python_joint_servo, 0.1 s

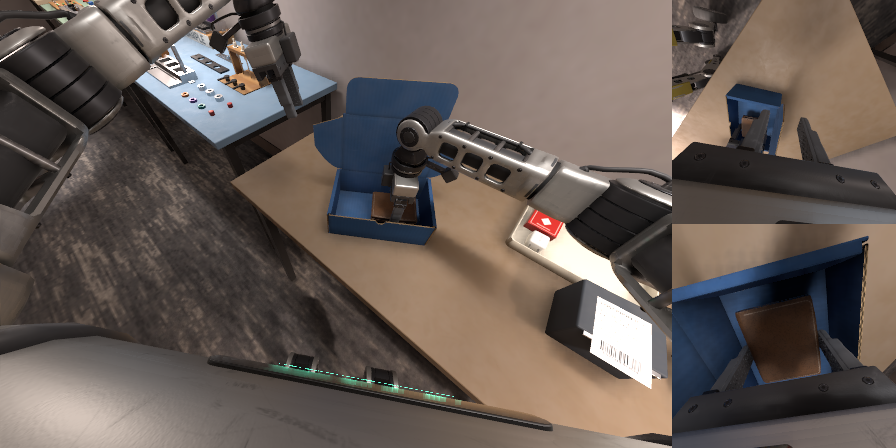R joints 68 20 -79 78 69 -89 -34, 492 -77 851, 0 0 -100, -100 -1 0, 88. L joints 88 29 -71 61 91 -98 -57, 571 174 1042, 0 -24 -97, 100 0 0, 40. Torso joints 423. Base. Head 9 55. Camera 112 11 1286, 57 9 -82, 16 -99 0
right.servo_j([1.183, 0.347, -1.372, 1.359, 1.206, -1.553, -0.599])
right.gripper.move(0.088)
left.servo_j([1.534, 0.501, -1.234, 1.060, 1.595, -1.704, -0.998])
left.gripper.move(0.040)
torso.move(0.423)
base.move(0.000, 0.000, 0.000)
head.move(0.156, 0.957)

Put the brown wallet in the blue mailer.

right.servo_j([1.142, 0.338, -1.389, 1.326, 1.173, -1.502, -0.615])
right.gripper.move(0.081)
left.servo_j([1.533, 0.502, -1.234, 1.061, 1.595, -1.703, -0.998])
head.move(0.156, 0.956)
